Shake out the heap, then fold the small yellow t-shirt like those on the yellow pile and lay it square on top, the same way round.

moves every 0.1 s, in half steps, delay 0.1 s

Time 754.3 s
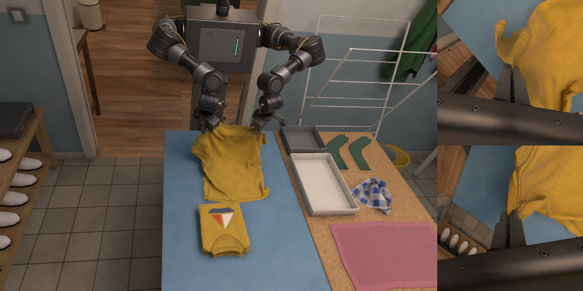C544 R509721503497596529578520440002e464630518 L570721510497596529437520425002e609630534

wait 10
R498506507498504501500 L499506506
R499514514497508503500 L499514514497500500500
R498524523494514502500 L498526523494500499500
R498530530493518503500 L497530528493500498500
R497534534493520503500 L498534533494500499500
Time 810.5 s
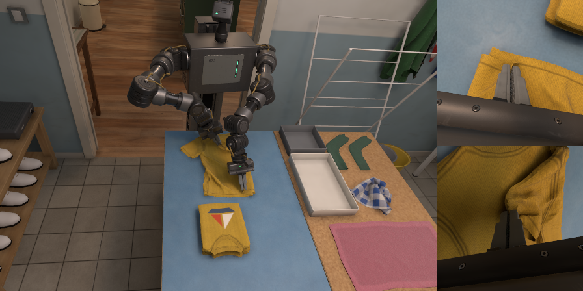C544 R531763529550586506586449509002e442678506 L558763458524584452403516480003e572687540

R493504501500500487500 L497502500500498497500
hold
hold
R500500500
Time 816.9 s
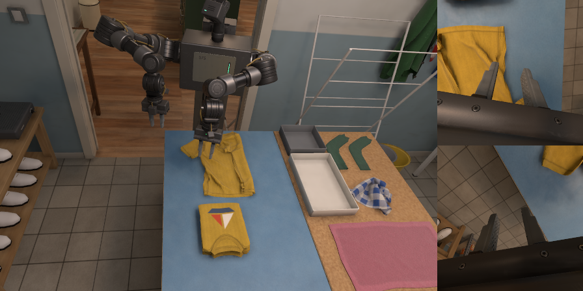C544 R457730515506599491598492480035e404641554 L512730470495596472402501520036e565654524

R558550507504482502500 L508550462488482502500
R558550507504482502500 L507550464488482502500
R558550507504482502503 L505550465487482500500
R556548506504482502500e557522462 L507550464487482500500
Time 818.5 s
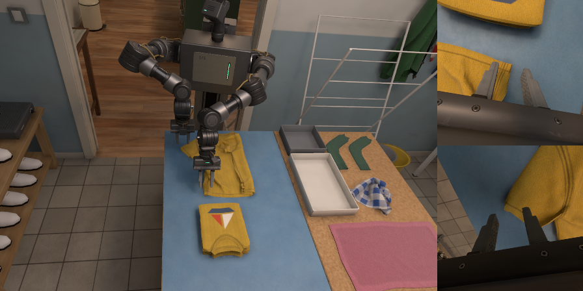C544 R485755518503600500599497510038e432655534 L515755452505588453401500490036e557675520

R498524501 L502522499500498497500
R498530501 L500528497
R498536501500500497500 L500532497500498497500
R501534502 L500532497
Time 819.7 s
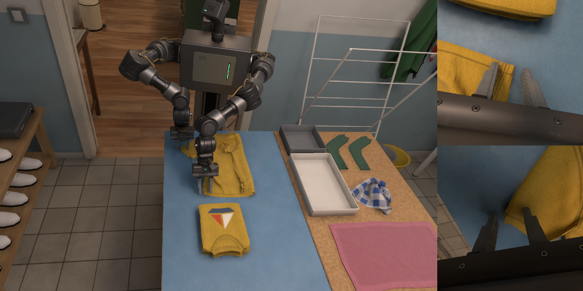C544 R485766518505600500599495510038e432664531 L515765451508588454401502488036e553683521

hold
R500498500
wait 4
R501502502 L500502500
R501504502
L500504497
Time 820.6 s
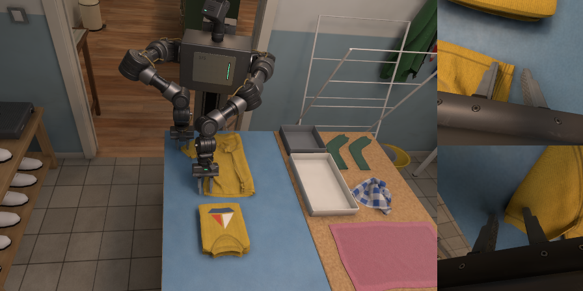C544 R485766518505600500599495510038e432663532 L515765451508588454401502488036e553683521

R502504499 L500504497
R502504499
R500504500500500500494 L500504500500500500497
R500504500 L502504499
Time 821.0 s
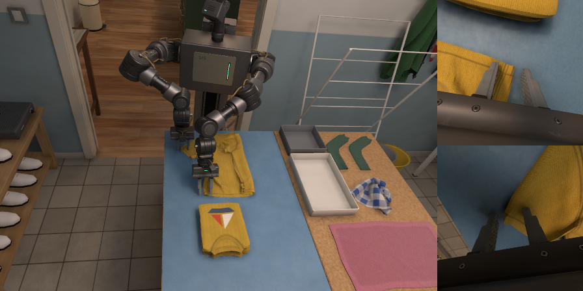C544 R486766518505600500599495510038e432664531 L515766451508588454401502488036e553683521

R500504500 L500506497
R500504500
R500504500500500500494 L499504498500500500494
R500506500
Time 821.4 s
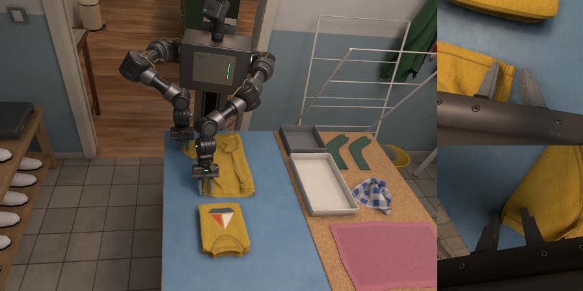C544 R486767518505600500599495511027e432665531 L515766451508588453401503488027e552684521

hold
R497504500
R499504498501500502494 L499506498501500502495
hold
L498506501501500502497
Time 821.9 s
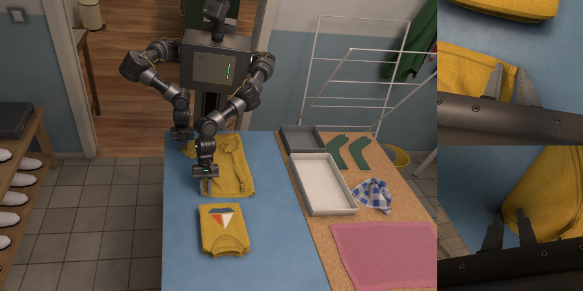C544 R486767518505600500599495511021e432665531 L515766450508588453401503488022e552684521

hold
L497506500
hold
R497504500500500500495 L499506498502500499496
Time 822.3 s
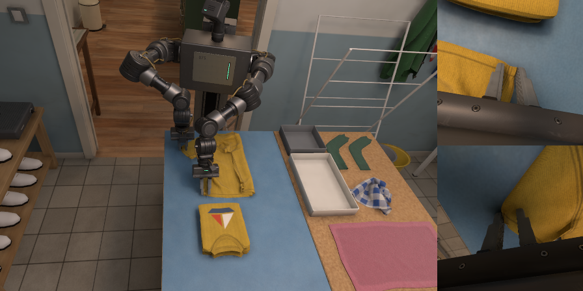C544 R486767518505600501599495511020e432665531 L515766451508588453401502488020e553684521

hold
hold
hold
R499504498500500500494 L500506500501502502494
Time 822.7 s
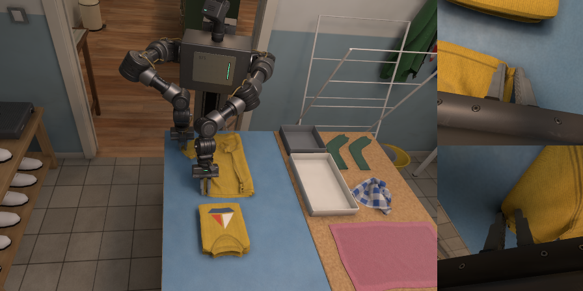C544 R486767518505600501599495511016e432665531 L515766451509588454401503487016e552684521

hold
hold
L497506500500500500500
R499506498500500503497 L497506500500500500497
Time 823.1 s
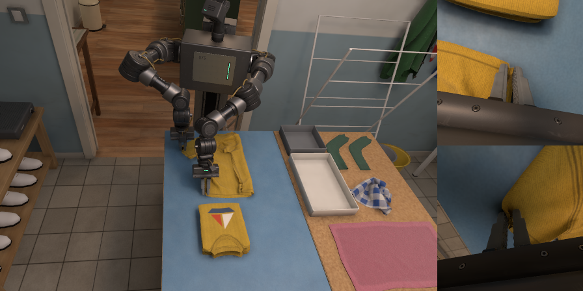C544 R486767518505600500599495511010e431665531 L515766451508588454401503488010e552684521

hold
R497504500
hold
R497504500500500500495 L499508498
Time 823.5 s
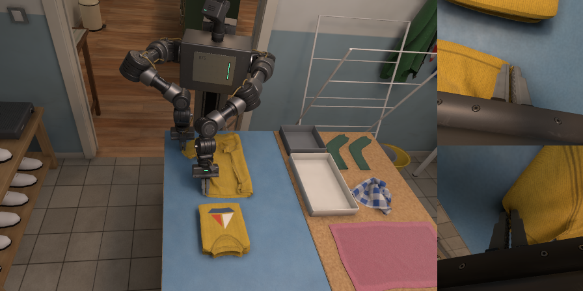C544 R486767518504600500599496511005e432665531 L515766451508588453401503488006e552684521

hold
L500506500
R499506498
hold
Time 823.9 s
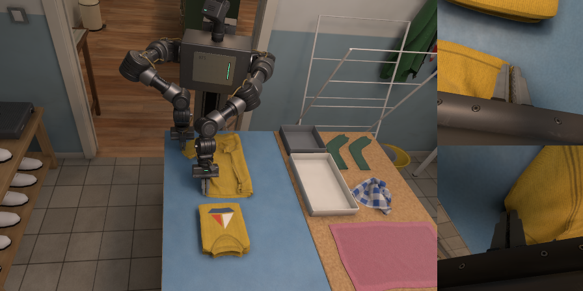C544 R486767518505600500599495511003e432665531 L515766451508588453401503488005e552684521

R500504500
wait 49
Re487522497
Re483536495
R500502500e486536496 L498504501
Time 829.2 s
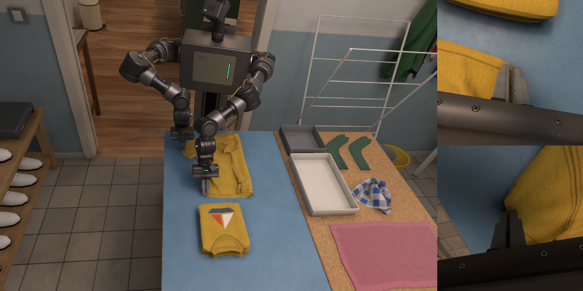C544 R486767518505600500599495511003e432665531 L515766451508588453401503488005e552684521

R500494500e492512499 L500498500
R503482500501500502500e498494501 L501492502501500502500
R508464501 L504482502501500502495
R513454503 L507476502500500503500
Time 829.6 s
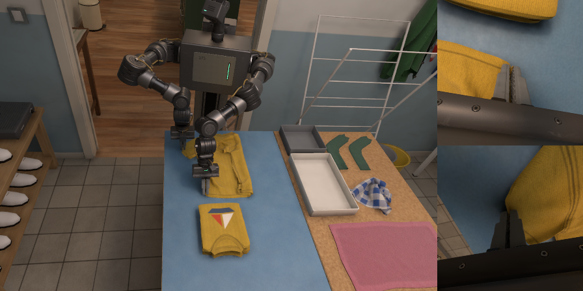C544 R486765518504600501599496511003e429669531 L515765451508588454401502488005e553683521

R517452505501500502500e519454508 L508474504
R519454505e525452508 L510476502500500503500
R524456504500500503500e526456507 L510480502
R527456504500500503500 L511482501
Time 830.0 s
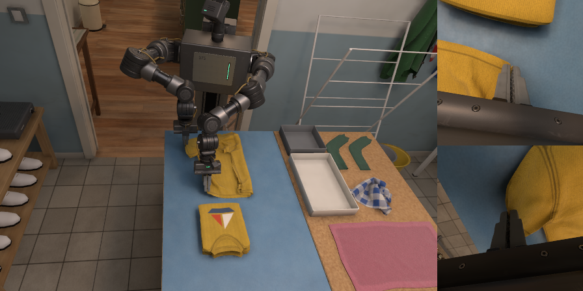C544 R489756519503600501599496511003e432661532 L517760451506588454401501488003e556679520

R529458504501500504500 L511484501500502500500
R532460505 L510486502
R536464507500500503500 L514488501500502503500
R539468507500500503500 L514488501
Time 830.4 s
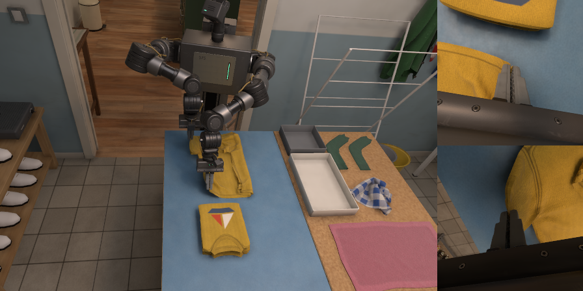C544 R496747520501600501599499511003e440654533 L519757452505588454401500489003e561676519

R541472506500500503500 L514490501
R543476506500500503500 L513494503500500503500
R543478506 L513496503500502503500
R546480506 L515496503501502504500
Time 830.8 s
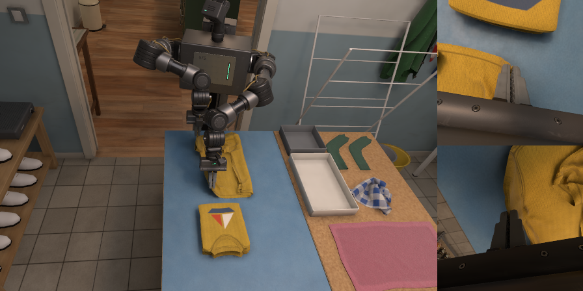C544 R503742521499600501599501511003e446651534 L522756452504588453401499490003e564674519

R549482506500500503500 L517496502501502504500
R549486506 L515498503499502506500
R550490508 L515498503
R549494506498500501500 L515498503500502503500
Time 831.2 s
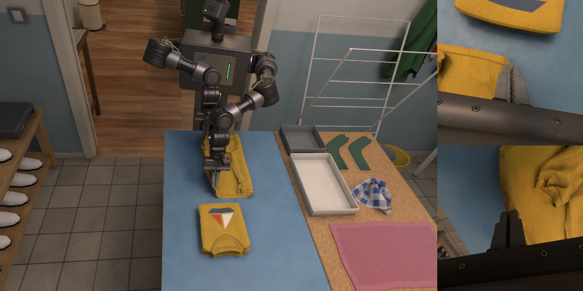C544 R512739522498600501599502511003e456649534 L525755452500588453400496491003e570673518

R549500506 L513500503500502503500
R549506506500500503500 L511502504498502504500
R550510508 L511504501499502506500
R550514508 L511508501
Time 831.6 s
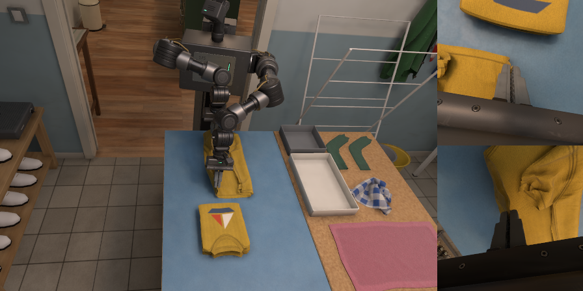C544 R522739523497600500599503511003e466649535 L527755453498588453400494492003e575673517

R548518508498500501500 L511508501501502504500
R545520507 L508510504
R543522506 L510510502499504506500
R543524506 L510512502499504506500
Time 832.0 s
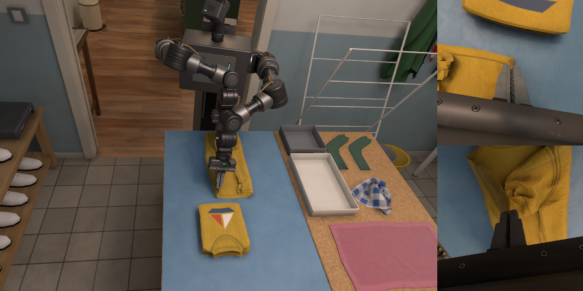C544 R531743525496600500599504511003e476652536 L529757453495588453401491493003e580673517

R541528506e549516509 L511512501498504507500
R539532507e545520507 L510512502498504507500
R535536505500500500500 L510514502499504508500
R533538506500500500500 L508514501499504508500
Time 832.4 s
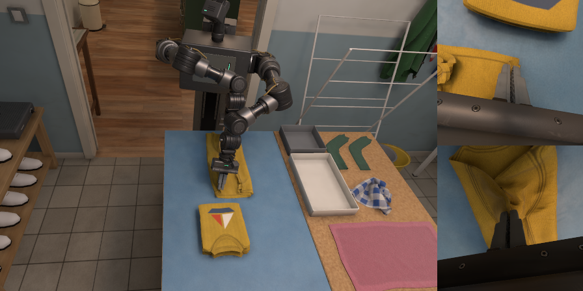C544 R539748526495600500599505511003e485656537 L531759453490587452401487496003e586675517

R529540504 L506518501499504508500
R527540504e527550496 L506516501500506510500
R521534504e516568487 L503512500500506510500
R514524504e505574483 L503508500499504508500
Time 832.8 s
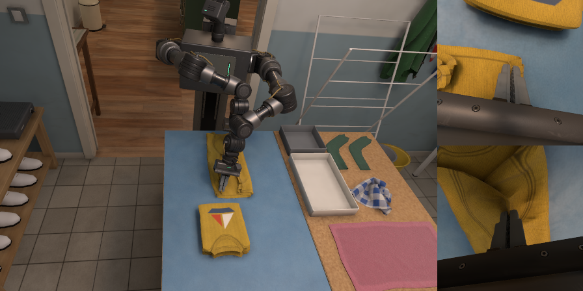C544 R545756527495600500599505511003e491663537 L532762454483587453402481499003e591678517

R504512502e502548490
hold
hold
hold
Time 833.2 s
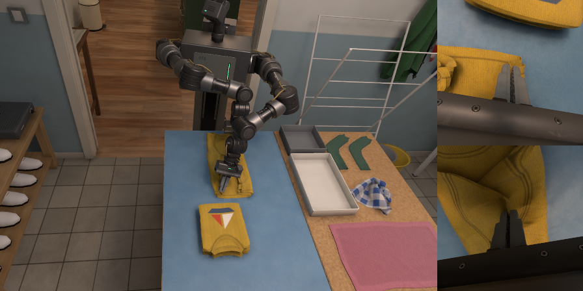C544 R546758527495600500599505511003e492673535 L532763454480586453402478501003e594679517

hold
R503508500500500497500 L502502499498502501500
R507514502501500494500e495504497 L504502499
R508516504501500494500e496500498 L506504501498502504500
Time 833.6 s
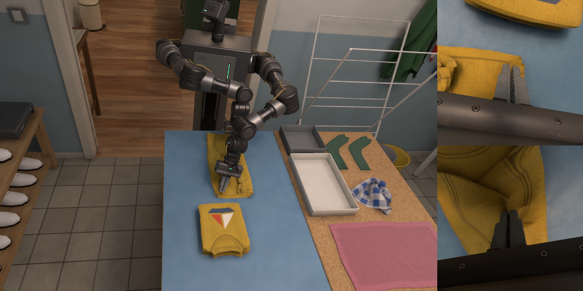C544 R546759527496600500599504511003e491673535 L533763453480586452403478501003e595679517

R510514502499500493500e496496498 L503502500
L503502500500502503500
hold
hold
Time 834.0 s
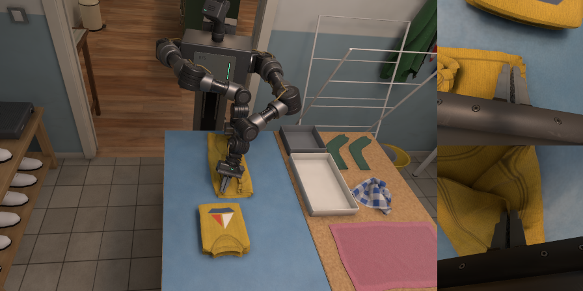C544 R548761527500600500599500511003e491673534 L534764453478585452403476502003e597680517

hold
R500500500
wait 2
R497502500
hold
R500502500
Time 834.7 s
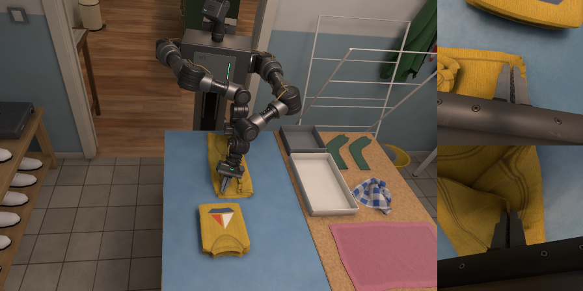C544 R547762527500600500599500511003e490673534 L534764453478585452403476502003e597680517

hold
hold
hold
R500500500500500500517 L498500501500500500517
hold
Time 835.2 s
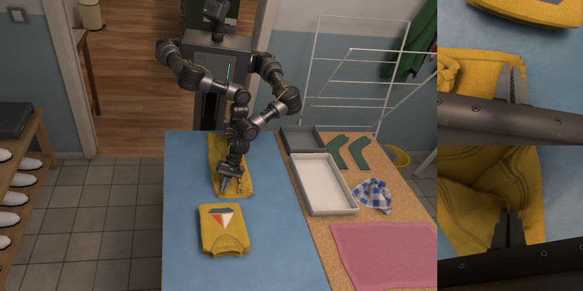C544 R548762527500600500599500511003e490673534 L534764453478585452403476502003e597680517

hold
hold
hold
hold
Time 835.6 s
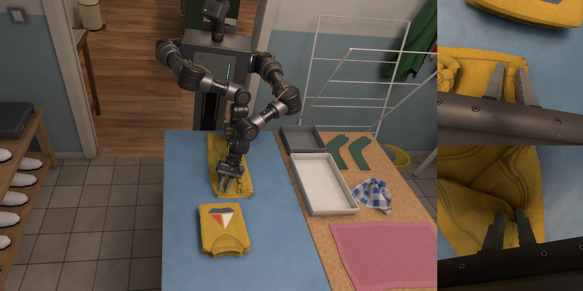C544 R548762527500600500599500511020e490673534 L533764454478585452403476502020e597680517

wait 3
R510500502501500494500 L511498501
R521498504503500487500 L521498501
R528492503502500480500 L531492503
R527482501502500477500 L533486506502500499500
R515466503 L529466510503498495500
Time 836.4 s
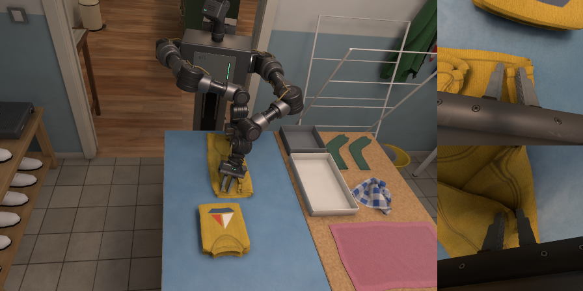C544 R551761528507600501599493510020e488674533 L537763454478585452403476502020e600680518

R503448500502500493500 L521448514505496493500
R496440501 L515436516505494493500e499446508
R492440499500504500504 L520440518506492492503e498448510
R489446496498510501500e492450509 L520446515506486495500e495454509
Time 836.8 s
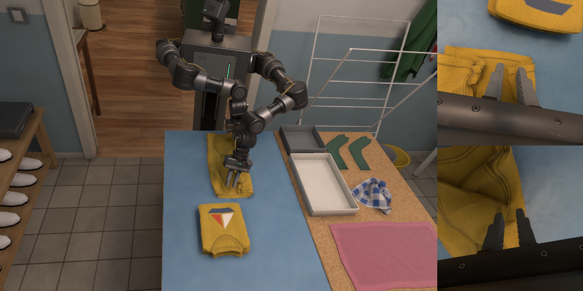C544 R552753528514599502598486510020e484670532 L542755456482587454402479500020e603673519

R484452493498516504506e492446512 L519454513507482499505
R477458491498520504500e489448512 L521458514507478502500
R473458489498520504503 L521458514506478501503
R467460485498520504500e478458508 L524460514506478501500
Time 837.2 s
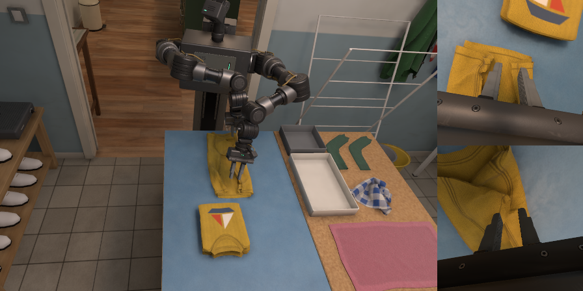C544 R550743527512599499599488501026e482661534 L546745459488589456403481488026e603665521

R462460482498520504500e478456510 L521460514506480501500
R457462479497520505500e472458510 L524464514507480502500
R451464478497520505505e467464507 L524464514507478502505
R446466475498520504500e464458509 L526468513507478499500
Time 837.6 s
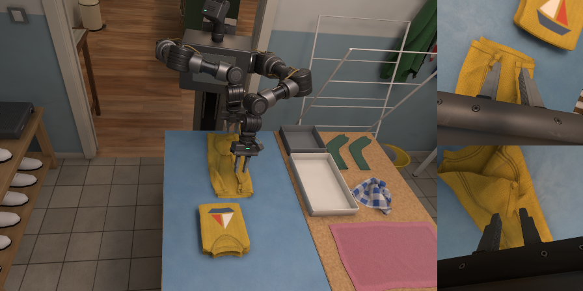C544 R542736523509600496599491488029e477652536 L550738462493590458405481474029e605660523

R440468471498520504500e459458510 L526468513507478499500
R435472468498520504500e458466508 L524472514506478501500
R431474469498520504505 L527474514506478501505e506472513
R428476466498520504500 L529478513506480501500e501466514
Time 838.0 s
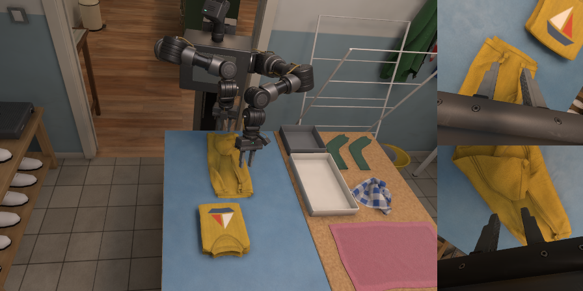C544 R531729518506600494597493475034e469645538 L555731464499592461411482459034e605656524

R428480466498520504500e456470513 L527482514506480501500e497464513
R436486469498518504500e466472512 L520486512506482501500e499476511
R450490476498512504500 L518490509504486502500e501486507
R473494489500506503500
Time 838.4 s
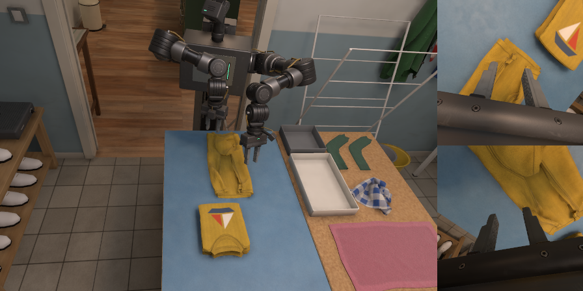C544 R518726511502600492593495462039e460640539 L560728467503594465417482447039e605650527

L506500501
R500500500
hold
hold
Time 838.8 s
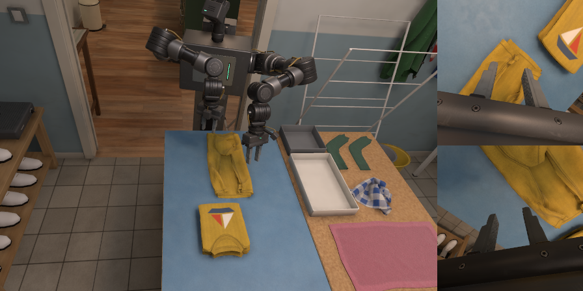C544 R514725510501600492592496460039e458639539 L562727467503594466419483444039e606649527

hold
R500500500 B500500501
B500500511
B500500529
R503500500 L504500502 B500500547
B500500556
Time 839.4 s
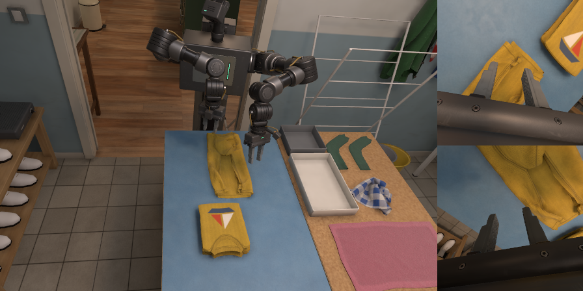C544 R518725509501600492593496463039e461640537 L566727468505594466421483442039e609649530

R507500502 L507500502500500500500 B500500554
L501498502 B500500542
B500500524
R493498498 L493498498
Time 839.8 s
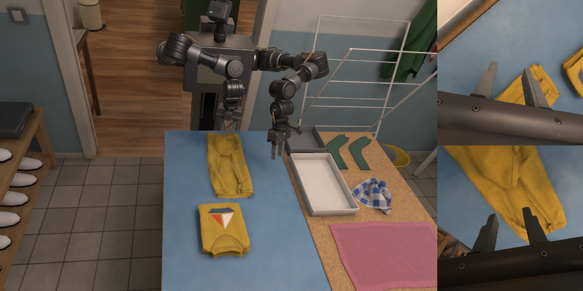C544 R537725511502600492597496477039e476640530 L592728478509594467430483431039e624649545

R493498498
L496500498
hold
hold
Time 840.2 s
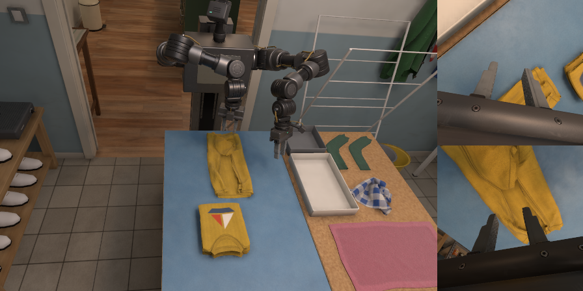C544 R538725511502600492598496478039e477639529 L592727478510594467431483430039e624649546

R501500502
hold
hold
hold
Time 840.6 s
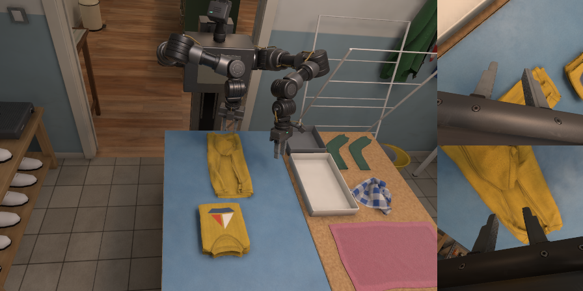C544 R538725511502600492598496478039e477639529 L593727478510594467431483430039e624649546

hold
R498504494502508499500 L496504498500494503500
R496508485502516496500 L493508495501488507500
R493514472504526492500 L488514492504480512500
R492518465507532489500 L486518489504474515500
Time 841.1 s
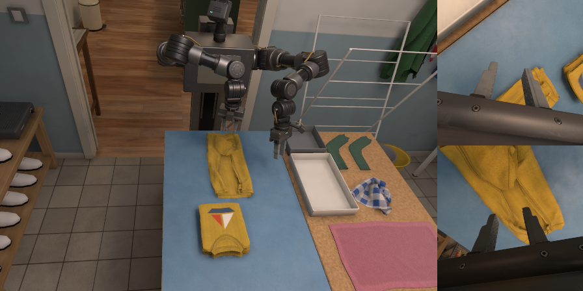C544 R538726510503600493596495474039e477641529 L592728478509594467434482427039e624650545

R491520461507538489500 L483520485504472517500
R491522461507538489500 L483518485504470517500
R492520462506538488500 L484518487504470517500
R492520462506538488500 L484518487504470517500
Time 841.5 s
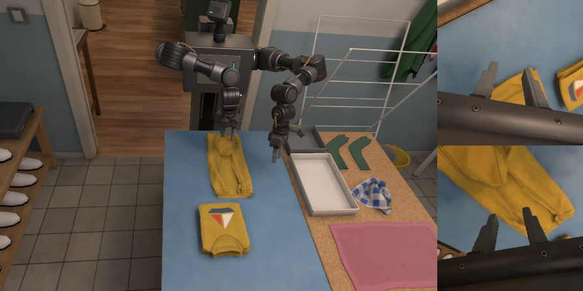C544 R536729503508600496587491452039e472646524 L589731475504596472450478416039e622654542

R491520461507540489500 L481520487504470517500
R493520459507540489500 L481518487504472517500
R491520461507538489500 L484520487504472517500
R492520462506538488500 L486518486504470517500
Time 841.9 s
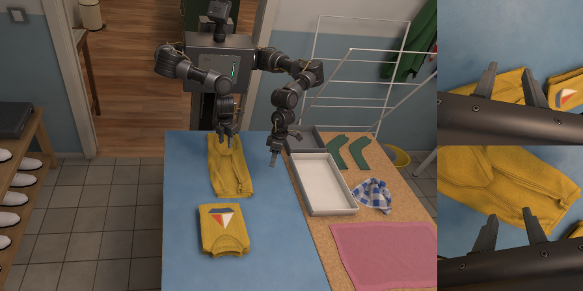C544 R535733495515599497571487430039e468653521 L585735473499597475471476408039e621659540

R491518461504538489500 L483518485504470517500
R491520461507538489500 L481518487504470517500
R493518459507538489500 L481518487504470517500
R494520461507538489497 L483518485504472517497
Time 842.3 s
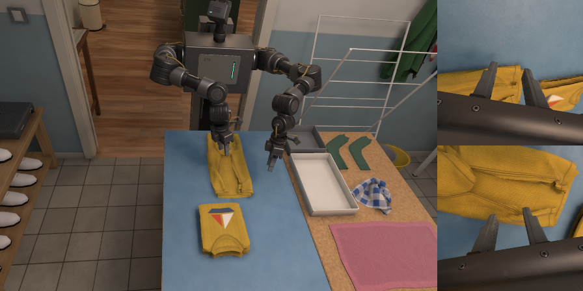C544 R533738486522597497546486412039e463661517 L582739470491597477496476403039e619665537

R494520461504538489497 L483518485504472517497
R490520459506538488500e481526492 L483518485504472517497
R490520459506538488500 L483518485503470516500
R490518459507538489500 L482518484503470516500
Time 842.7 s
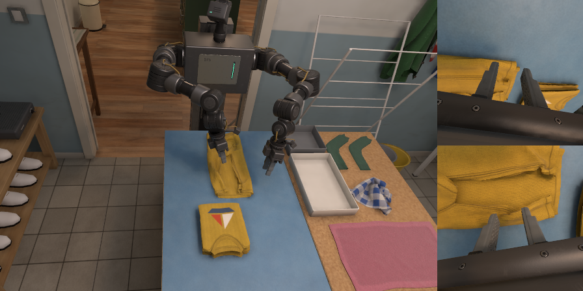C544 R532741480528596494525487404036e460665516 L579742467485596477514479403036e619669536

R491520461507538489500 L483518485504470517500
R493520459507538489500 L483518485504472517500
R493520459506538488500 L483518485504472517500
R493518459506538488500 L482516484504470517500
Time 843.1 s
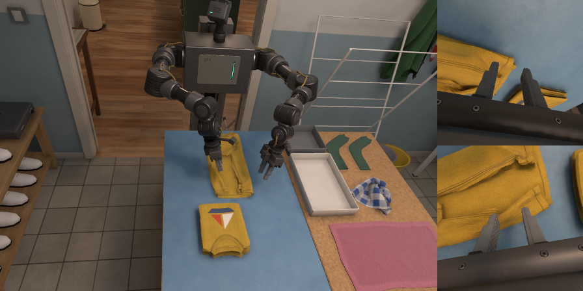C544 R530745472533594491498491400036e458671515 L576746464479595476536485408036e618674535

R490518459507538489500 L485518484504470517500
R490518459507538489500 L485516484504470517500
R490520459505538491500 L485518484504472517500e497520497
R492520458504540489500 L483516483504470517500
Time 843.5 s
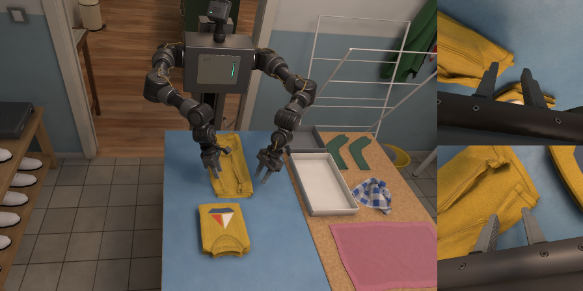C544 R528749463537592486469497405036e456679514 L572750461472592474557494418036e618681534

R492520458506540488500 L483518485504470517500
R490520459506538488500 L483518485503472516500
R492516468505530491500 L487514487503476513500
R495510475503522495500 L491510489503482510500
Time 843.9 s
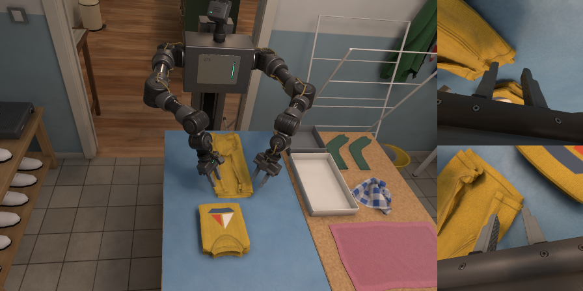C544 R526753456539590480448503415036e456683513 L569753458468590471570502429036e618684534

R497506487502512496500 L495504494501490507500
hold
hold
hold
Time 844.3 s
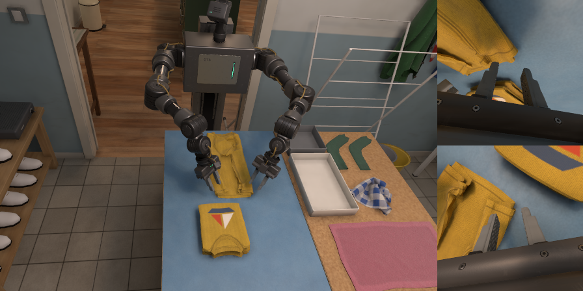C544 R525754452540589477440507421036e456685513 L568754456466589469576506435036e617687533

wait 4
R501498502
hold
hold
hold
R502506499 L497506500
R503514497 L495514497
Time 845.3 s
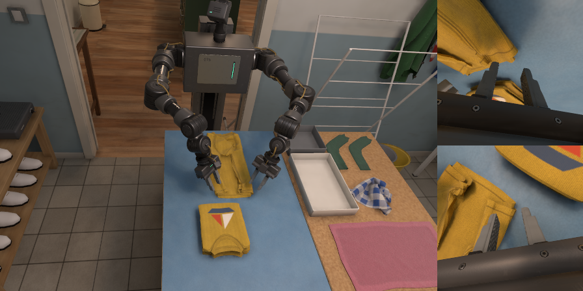C544 R526754452540589477440506420036e456685513 L568754456466589469576506435036e617687533

R506526495 L492526494
R509532492 L491532492
R512536493 L488536492
R512534493 L488534492
